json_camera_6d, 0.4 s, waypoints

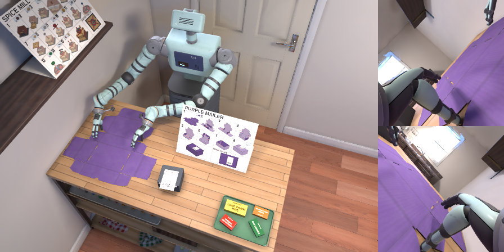R -552 41 1924, -4 89 45, -15 44 -89, 81, tips 12 -11 103, 18 89 104, 3 90 105. L -305 100 1864, -22 88 42, 44 -29 85, 81, tips 12 9 103, 18 -89 104, 3 -90 105. Base. Camera 2446, -3 -62 -79
{"right": {"position": [-0.552, 0.041, 1.924], "rotation": [0.988, 0.099, -0.115, -0.147, 0.439, -0.886], "gripper": 0.081, "thumb": [0.012, -0.011, 0.103], "index": [0.018, 0.089, 0.104], "middle": [0.003, 0.090, 0.105]}, "left": {"position": [-0.305, 0.100, 1.864], "rotation": [-0.874, -0.366, 0.321, 0.435, -0.294, 0.851], "gripper": 0.081, "thumb": [0.012, 0.009, 0.103], "index": [0.018, -0.089, 0.104], "middle": [0.003, -0.090, 0.105]}, "base": [0.000, 0.000, 0.000]}

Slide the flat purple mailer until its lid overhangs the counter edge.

{"right": {"position": [-0.523, 0.027, 1.939], "rotation": [0.986, 0.111, -0.124, -0.162, 0.487, -0.858], "gripper": 0.081, "thumb": [0.013, -0.012, 0.103], "index": [0.018, 0.089, 0.104], "middle": [0.003, 0.090, 0.105]}, "left": {"position": [-0.297, 0.081, 1.879], "rotation": [-0.870, -0.371, 0.325, 0.442, -0.294, 0.848], "gripper": 0.081, "thumb": [0.013, 0.011, 0.102], "index": [0.018, -0.089, 0.104], "middle": [0.003, -0.090, 0.105]}, "base": [0.000, 0.000, 0.000]}
